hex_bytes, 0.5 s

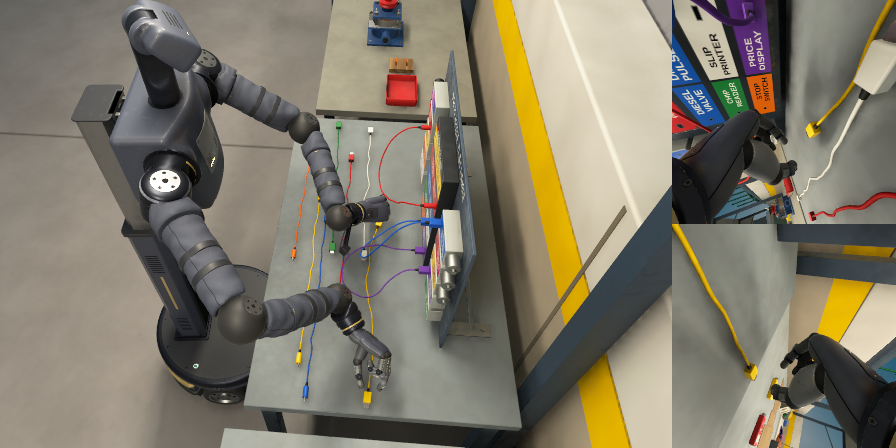R 82 1196 460, -12 57 -81, 99 0 -15, 16, tips 15 25 124, 15 68 125, 6 44 74, -10 40 66, -21 39 59. L 122 1200 1020, 6 58 81, -100 0 8, 17, tips 15 -25 125, 15 -69 125, 7 -44 74, -10 -40 66, -21 -39 59. Base. Camera 1260, 0 78 62, 100 0 0

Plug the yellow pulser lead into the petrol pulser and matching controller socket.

80D80582381A800813D448008008008008008008008008008008008008008008007F77FA7FE7DD7F67EFD39800800800800800800800800800800800800800800800800800800
